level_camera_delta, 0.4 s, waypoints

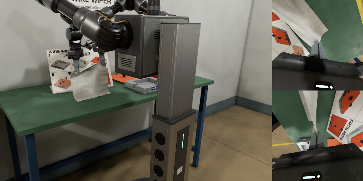R -210 279 1438, 12 99 12, -71 0 70, 2. L -344 301 1304, 2 100 1, -22 1 -98, 3. Base. Camera 481, 1 31 95, 100 -2 0

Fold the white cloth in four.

R464555542501500500498 L458556535499482502499 B500500500
